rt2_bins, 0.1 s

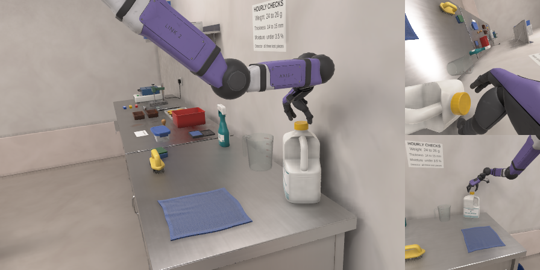R 596 193 286, 44 7 -89, -17 99 0, 67, tips 15 7 122, 23 89 122, 6 89 123, -9 31 78, -18 32 70. Base. Camera -23 -741 579, 26 92 -29, 95 -30 -8

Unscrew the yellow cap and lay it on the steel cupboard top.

0 129 128 125 128 128 138 70 128 128 128 128 128 128 128 128 128 128 128 128 128 128 128 128 128 128
